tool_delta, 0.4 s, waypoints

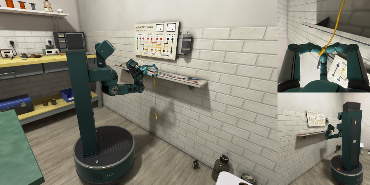R 158 286 1145, 98 21 3, 3 -25 97, 14, tips 0 -16 136, 13 8 136, -13 8 136. Base. Camera 1133, 0 37 93, 100 -1 0

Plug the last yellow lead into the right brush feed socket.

R467528474484501495497t500502499i499498499m500498500
